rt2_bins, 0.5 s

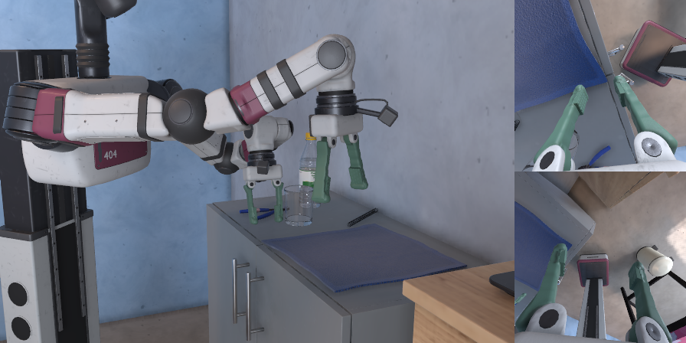R 595 -86 232, 9 -3 -100, -30 -95 0, 100. L 330 247 62, 17 -20 -97, -77 -63 0, 45. Camera 825 -977 457, -38 90 -21, 92 39 0

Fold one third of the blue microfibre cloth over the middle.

0 128 128 128 128 128 128 0 143 111 109 114 117 128 141
